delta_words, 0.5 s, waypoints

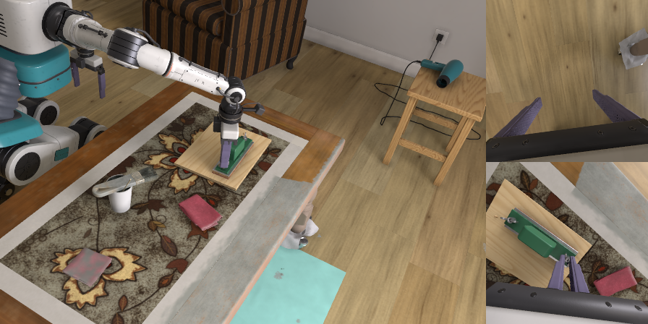R 61 958 1107, 0 100 0, 6 0 -100, 12. L -510 1154 1717, 0 100 0, 87 0 -48, 128. Base. Camera 1528, 8 65 76, 99 -12 0

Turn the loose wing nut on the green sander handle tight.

R right 0 cw 67 close 1 L up 1 B501500500
